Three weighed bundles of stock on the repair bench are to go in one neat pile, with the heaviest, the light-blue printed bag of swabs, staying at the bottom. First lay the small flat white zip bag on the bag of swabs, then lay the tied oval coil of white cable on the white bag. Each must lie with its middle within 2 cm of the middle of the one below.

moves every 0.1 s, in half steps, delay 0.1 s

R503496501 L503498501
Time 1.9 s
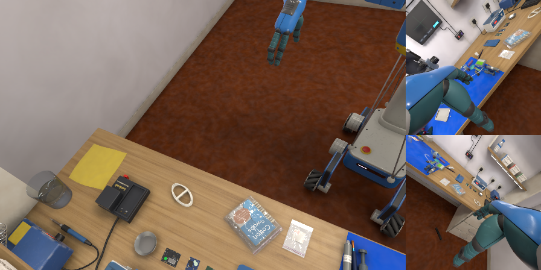C554 R541632414500600500435500424096t515488623i521606624m504606625e564615510 L607647307500600500565500576096t515512623i521394624m504394625e699631308

B502498499
B507493497
B513486494
B520478491
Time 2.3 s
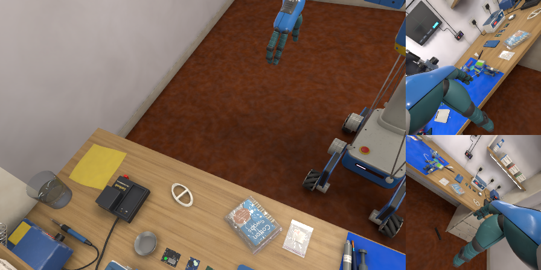C554 R539631415500600500435500424096t515488623i521606624m504606625e562614510 L605647307500600500565500576096t515512623i521394624m504394625e697631308

B526471489
B532465486
B537460484
B541456482
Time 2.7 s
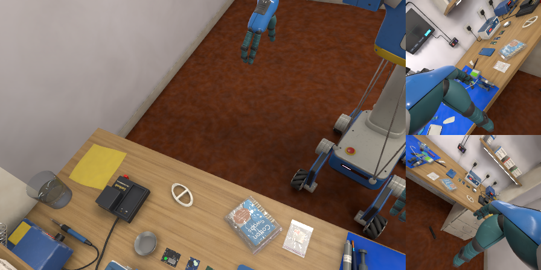C554 R521631419500600500432500426096t515488623i521606624m504606625e549615514 L582647309500600500568500573096t515512623i521394624m504394625e677631307

B544453480
B545450479
B547448479
B548448479
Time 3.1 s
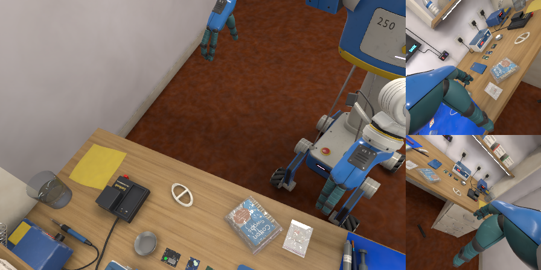C554 R492631428500600500428500431096t515488623i521606624m504606625e527615520 L547647314500600500572500569096t515512623i521394624m504394625e643631306

B547449479
B545451479
B542454481
L507494500 B539457482
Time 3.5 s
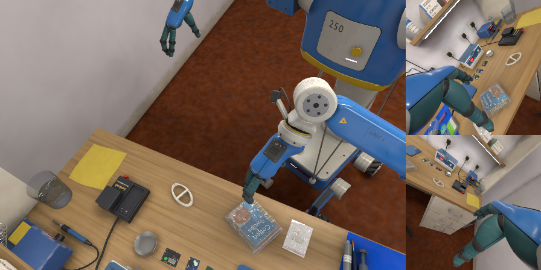C554 R462632439501600500424500435096t515488623i521606624m504606625e503615529 L510647322500600500576500565096t515512623i521394624m504394625e606631308

B535462484
B530468487
B524474489
B517481492
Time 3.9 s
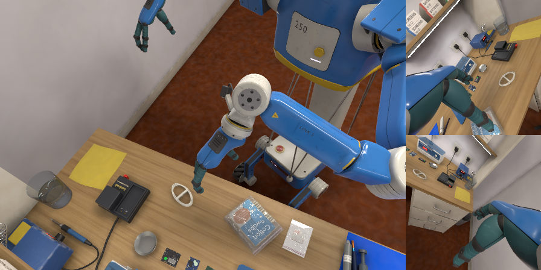C554 R441632448501600500421500439096t515488623i521606624m504606625e485614536 L484647329501600500579500561096t515512623i521394624m504394625e577631311

B510489495
hold
hold
hold
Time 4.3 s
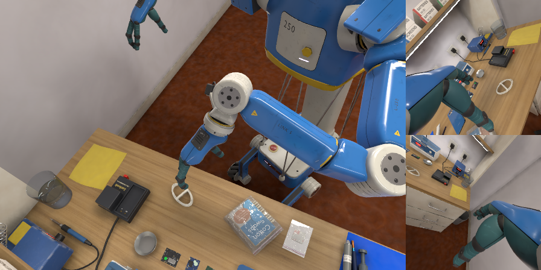C554 R436632451501600500420500440096t515488623i521606624m504606625e479614539 L477647332501600500580500560096t515512623i521394624m504394625e568631312

hold
hold
hold
hold
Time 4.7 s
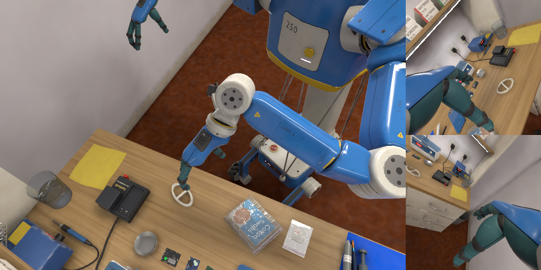C554 R437632451500600500420500440096t515488623i521606624m504606625e480614539 L478647331500600500580500560096t515512623i521394624m504394625e568631313

hold
hold
hold
hold
Lm500502500
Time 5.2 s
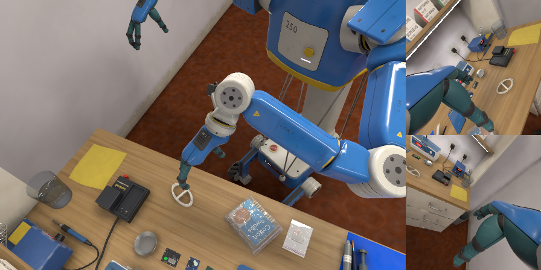C554 R437632451500600500420500440096t515488623i521606624m504606625e480614539 L478647331500600500580500560096t515512623i521394624m504394625e568631313

Li498500500m500519499
Li496500500m500544485
Li495500500m501556462
Lm502543456
Li498500500m502520467
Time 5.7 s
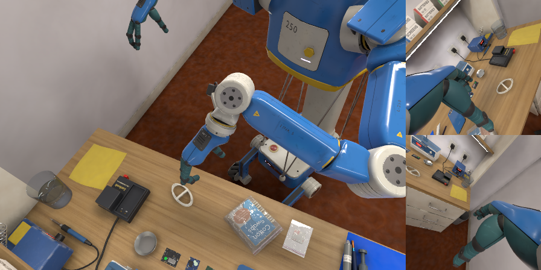C554 R437632451500600500420500440096t515488623i521606624m504606625e480614539 L478647331500600500580500560081t515512623i518394624m504437611e568631313

hold
Lm500502493
Lt500499500i499501500m500500495
L508500498497502499500t500489501i499511501
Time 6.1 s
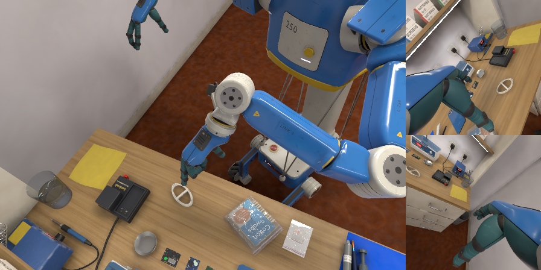C554 R437632451500600500420500440096t515488623i521606624m504606625e480614539 L478647331500600500580500560071t515512623i516395624m506456579e568631313

L518504494495508499500t500488501
L532510488488516500500t500486499i500515496
L545516481484522500500t500488494i500512491
L556520477481526499500t500491493i500508493
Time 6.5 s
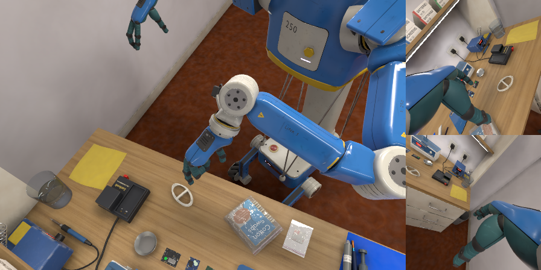C554 R436632451500600500420500440096t515488623i521606624m504606625e480614539 L481648330501600496583502556053t515500624i515407625m506456574e572631311

L559522475478530499500i500503494
L559524475476530498500t500498496i500500499
L559524475476530498500t500497499i501503499m500500499
L561524474478530499500t499499497i500500499m500501500
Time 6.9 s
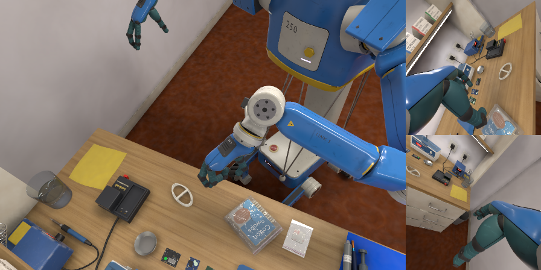C554 R437632451500600500420500440096t515488623i521606624m504606625e480614539 L492653325499598480592508538039t516491617i515416616m506456574e588632308

L562524476478530499500t500500498i500500499m500500501
L562526476477530497500m500500501
L561526474477530497500
L559524475478530499500
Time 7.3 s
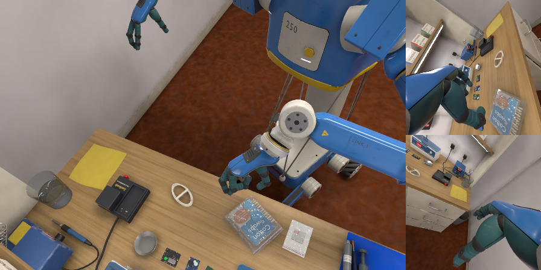C554 R437632451500600500420500440096t515488623i521606624m504606625e480615539 L504659319495594465598511515038t515490615i515417615m506457575e607628308

L559526475478530499500
L559528475478530499500
L559530475477528497500
L556532477477528497500
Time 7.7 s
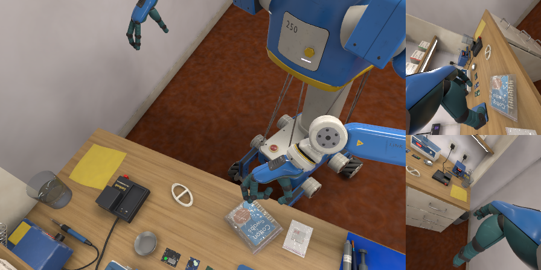C554 R437632451500600500420500440096t515488623i521606624m504606625e480614539 L515664313487587453599511492038t515490615i515417615m506457575e626619312

L554538478476530498500
L553544479477530500500
L551546480478530499500
L546548480480528498500
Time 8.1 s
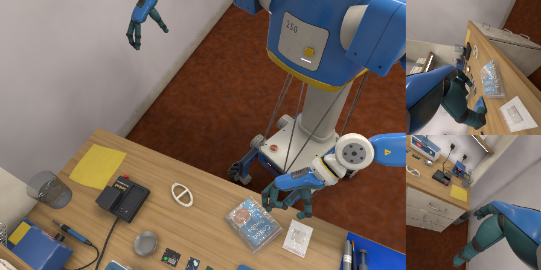C554 R437632451500600500420500440096t515488623i521606624m504606625e480614539 L526672308477579443595506470038t515490615i515417615m506457575e637607317

L543550482480526498500
L536548486486520499500
L526536490493510500500
L518524494
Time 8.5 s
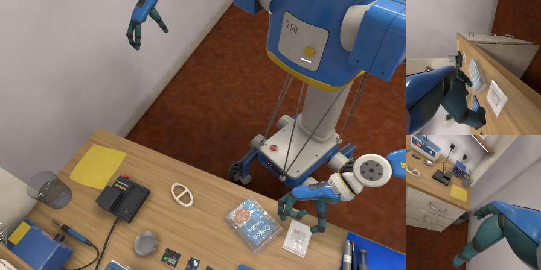C554 R437632451500600500420500440096t515488623i521606624m504606625e480614539 L533681304468572438589501454038t515490615i515417615m506457575e642606321

L510510497
L504504500
hold
hold
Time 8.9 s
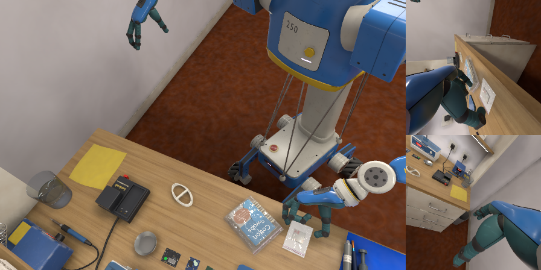C554 R437632451500600500420500440096t515488623i521606624m504606625e480614539 L536686303466571438588500452038t515490615i515417615m506457575e644608321

hold
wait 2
L503494501
hold
hold
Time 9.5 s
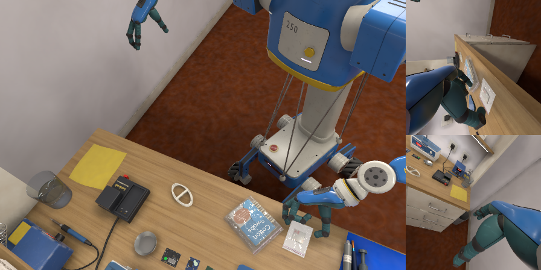C554 R437632451500600500420500440096t515488623i521606624m504606625e480614539 L536685303466571438588500452038t515490615i515417615m506457575e644608321

hold
L501500502
L502504503
L502506503
L502508503
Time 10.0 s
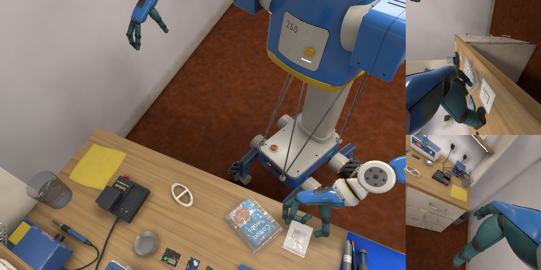C554 R437632451500600500420500440096t515488623i521606624m504606625e480614539 L536686303466571438588500452038t515490615i515417615m506457575e644608321

L501510502
L501510502
L501510502
L503510501
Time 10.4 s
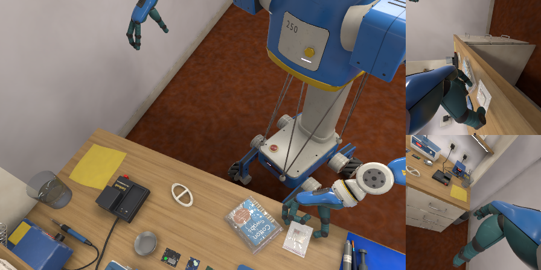C554 R437632451500600500420500440096t515488623i521606624m504606625e480614539 L536688304466571438588500452038t515490615i515417615m506457575e644611321

L503510501
L501510502
L501510502
L501510502
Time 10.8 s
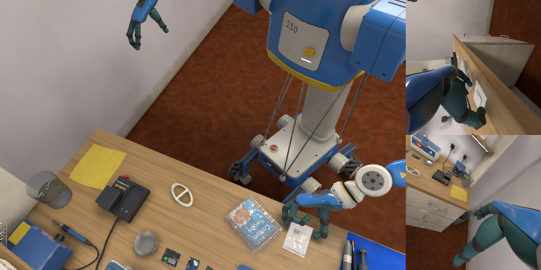C554 R437632451500600500420500440096t515488623i521606624m504606625e480614539 L536691304466571438588500452038t515490615i515417615m506457575e644614322

L503510501
L502496499
L502494499
hold
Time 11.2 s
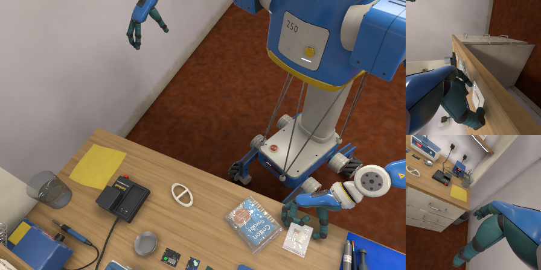C554 R437632451500600500420500440096t515488623i521606624m504606625e480614539 L536692304467571437588499452038t514490614i515416615m506457575e644615322

hold
hold
hold
L497506495t501495493i501505493
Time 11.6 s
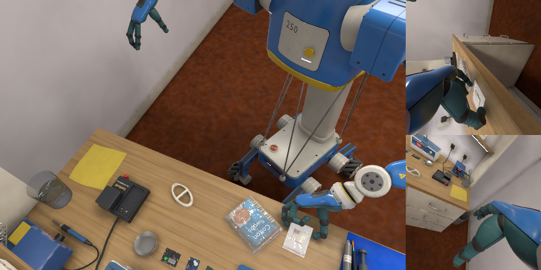C554 R437632451500600500420500440096t515488623i521606624m504606625e480614539 L536691304466571438588500452039t515490614i515416615m506457575e644614322

L494512490
L496512489t501495493i501504493
L498508492t501496497i500504497
Lt501495499i500505499
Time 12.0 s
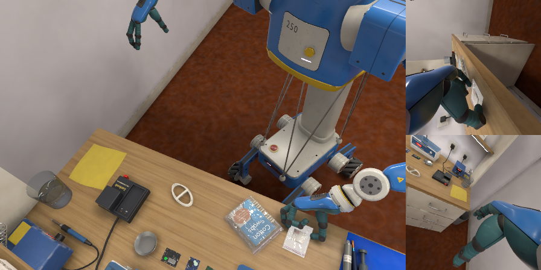C554 R437632451500600500420500440096t515488623i521606624m504606625e480614539 L535693302466571438588500452031t515485608i516421608m506457575e643616321

Lt501498500i500502500m500500499
Lt502496500i501506499m500500497
Lt501492499i501509498
Lm500500497
Lm500500497
Lm500500497
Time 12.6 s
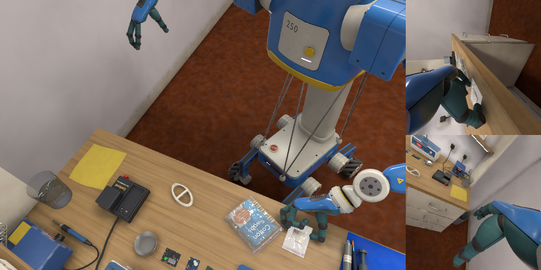C554 R437632451500600500420500440096t515488623i521606624m504606625e480614539 L535693302466571438588500452030t515484607i516421608m506456572e643616321

L501502497m500500497
L501496497
L499486498m500500497
L497472499
L491460505t501491498m500500497
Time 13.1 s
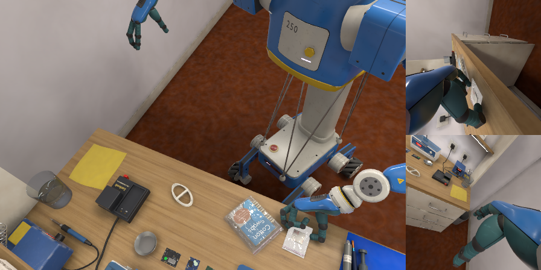C554 R437632451500600500420500440096t515488623i521606624m504606625e480614539 L535693302467571438588500452030t515484608i516421608m506456568e643615321

L483456510
L469458513m500500497
L456466516
L449478520
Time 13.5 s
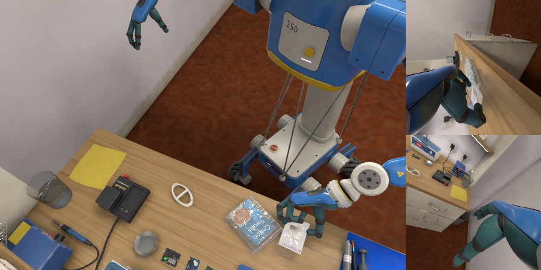C554 R437631451500600500420500440096t515488623i521606624m504606625e480614539 L531685303466571438588500452030t515484608i516421608m506456565e641610319

L446488522m500499499
L446496522
L444502523
L446508522
